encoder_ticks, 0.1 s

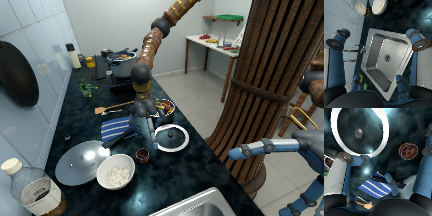R joints 42 51 -96 82 51 -80 66, 671 -174 98, 0 0 -100, 94 -35 0, 69, tips 0 -44 179, 146 0 157, 0 44 179, -145 0 159. L joints 19 -1 6 114 41 -81 19, 661 316 259, 67 -40 -63, -66 -70 -26, 195, tips 0 110 179, 110 0 179, 0 -110 179, -110 0 179. Torso joints 639. Base. Camera 944 324 619, -48 -65 -59, -79 61 -4
2524,2625,955,2978,2632,1138,2799,69,0,-44,179,146,0,157,0,44,179,-145,0,159,2267,2037,2121,3339,2517,1127,2264,195,0,110,179,110,0,179,0,-110,179,-110,0,179,639,0,0,2048

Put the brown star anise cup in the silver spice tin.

2425,2625,1019,2884,2635,1147,2880,69,0,-44,179,145,0,158,0,45,178,-146,0,157,2267,2037,2122,3338,2518,1128,2262,195,0,110,179,110,0,179,0,-110,179,-110,0,179,640,0,0,2048
